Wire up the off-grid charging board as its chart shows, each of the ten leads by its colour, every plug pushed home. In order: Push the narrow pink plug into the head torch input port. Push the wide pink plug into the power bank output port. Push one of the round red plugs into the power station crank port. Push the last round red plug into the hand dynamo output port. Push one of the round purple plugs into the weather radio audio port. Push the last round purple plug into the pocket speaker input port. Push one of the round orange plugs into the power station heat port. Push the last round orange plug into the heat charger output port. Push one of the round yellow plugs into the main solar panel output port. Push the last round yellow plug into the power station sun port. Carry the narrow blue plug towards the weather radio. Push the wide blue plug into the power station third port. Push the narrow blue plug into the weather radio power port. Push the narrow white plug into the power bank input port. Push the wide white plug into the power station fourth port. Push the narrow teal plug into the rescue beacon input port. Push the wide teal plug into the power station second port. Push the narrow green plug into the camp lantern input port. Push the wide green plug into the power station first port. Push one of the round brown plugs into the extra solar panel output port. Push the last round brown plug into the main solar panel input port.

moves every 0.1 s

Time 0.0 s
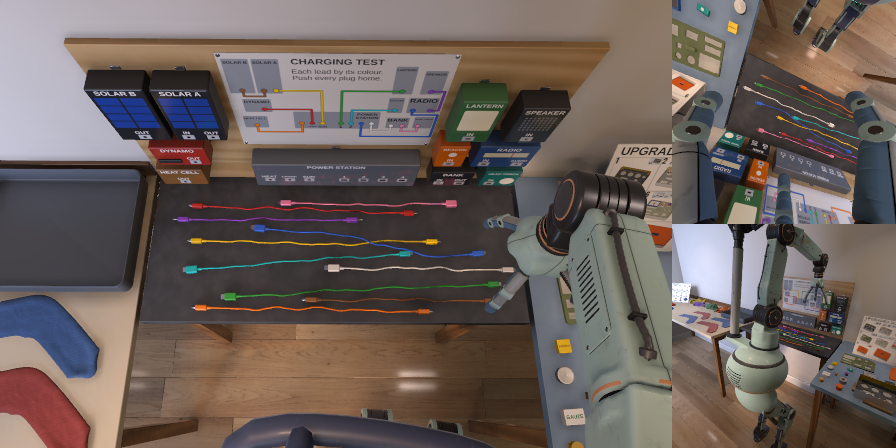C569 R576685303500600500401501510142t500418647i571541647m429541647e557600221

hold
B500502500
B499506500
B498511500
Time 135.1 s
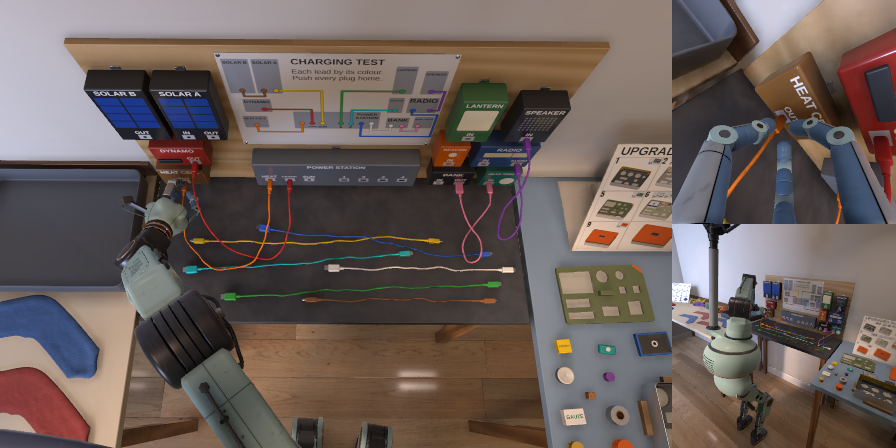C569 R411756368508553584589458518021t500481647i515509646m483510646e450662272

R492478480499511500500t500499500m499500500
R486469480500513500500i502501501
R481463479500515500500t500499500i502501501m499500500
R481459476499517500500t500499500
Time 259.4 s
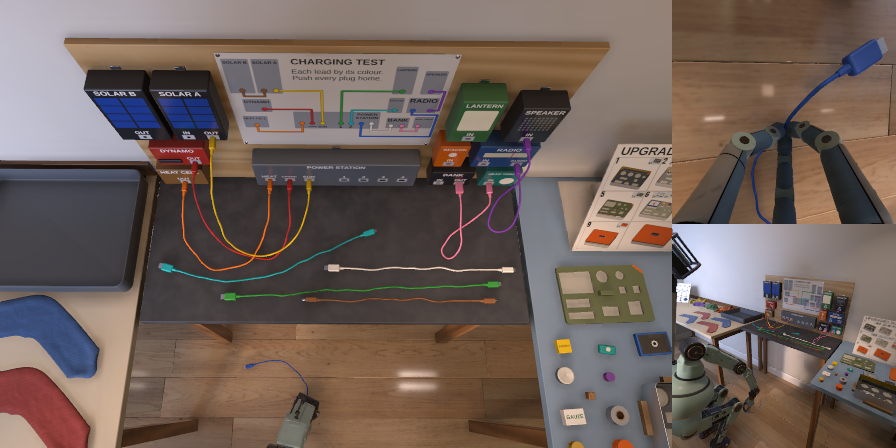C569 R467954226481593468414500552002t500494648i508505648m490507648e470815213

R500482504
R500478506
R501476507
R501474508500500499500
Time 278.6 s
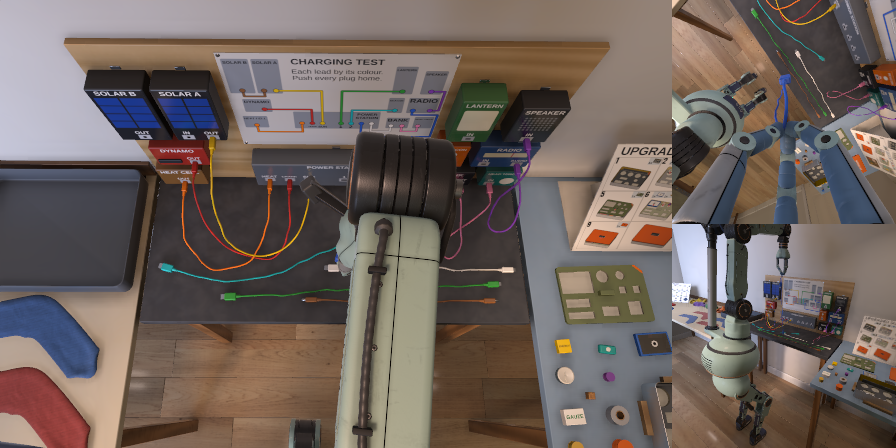C569 R514644294501600504591498541000t500494649i508504648m498507645e503598206

R511502521504502499500
R513502525505502499500
R515502529506502499500
R517502532507503499500
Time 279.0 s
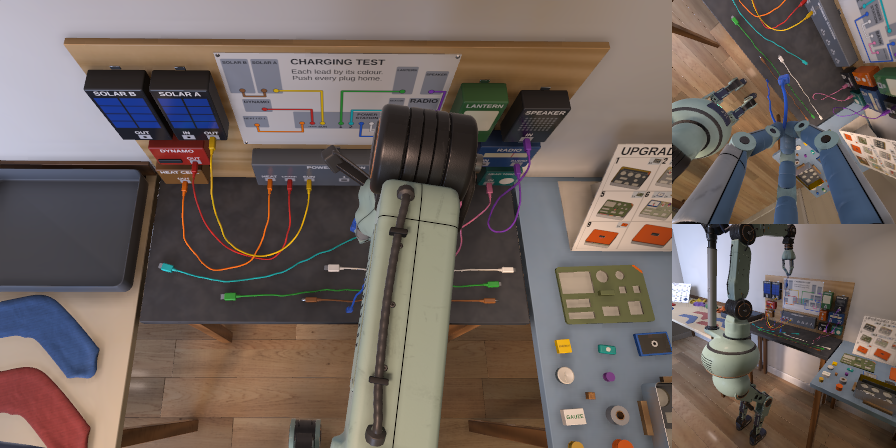C569 R520645306502599511593494537000t500494649i508504648m498507645e504599213

R519502536508503499500
R521502539508503498500
R521503541508503498500
R522503543509503498500
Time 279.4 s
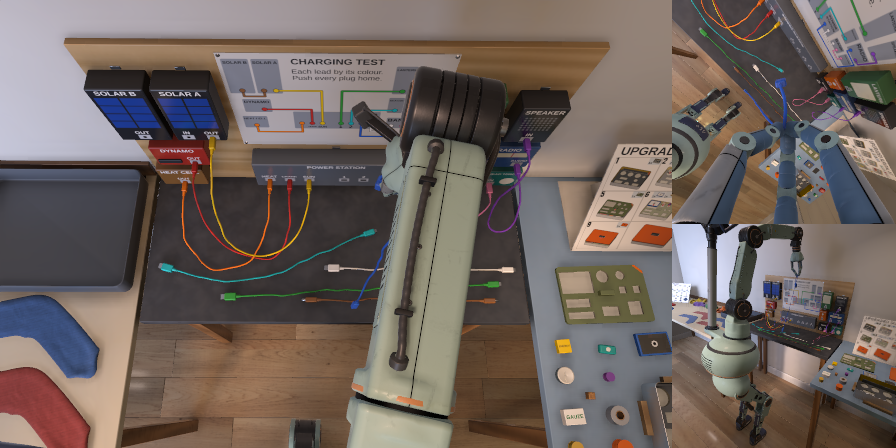C569 R529646323505597522594488532000t500494649i508504648m498507645e506601224

R522503542509503498500
R521503540509503498500
R519502536508503498500
R517502533507503498500
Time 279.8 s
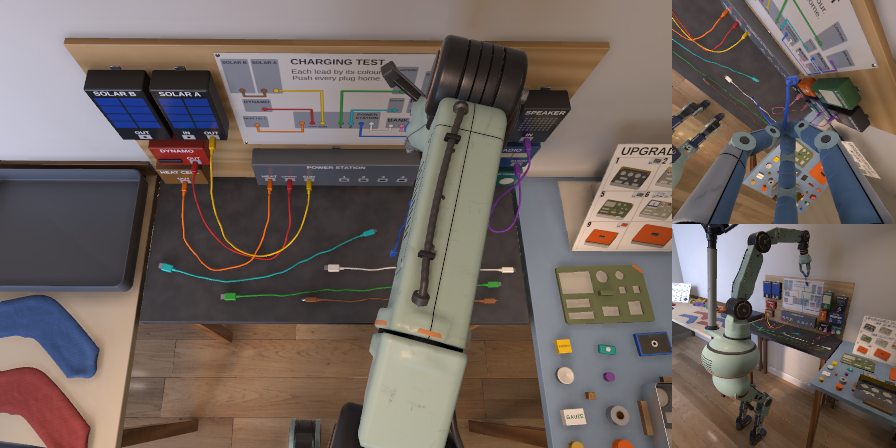C569 R538647340508594532595483526000t500494649i508504648m498507645e510606236

R515502529507503499500
R513502526506502499500
R511501522505501499500
R509501518504501499500
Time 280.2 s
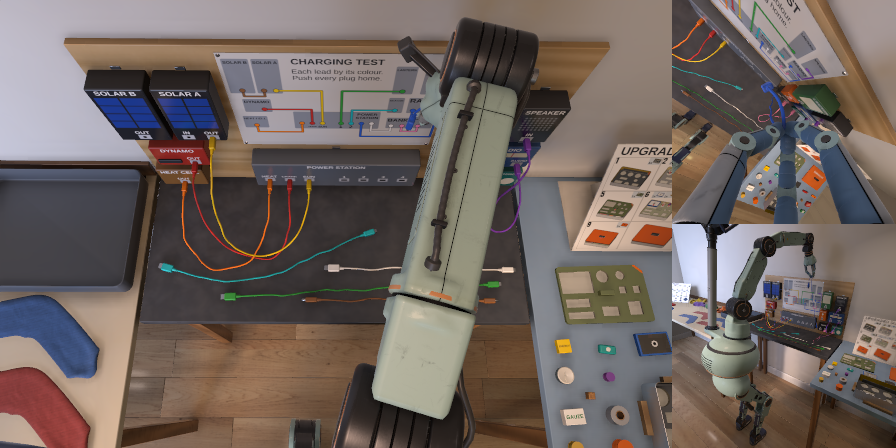C569 R544648351510591539595480522000t500494649i508504648m498507645e513610244

R507501514503501499500
R506501511503501499500
R504504508
R502508504
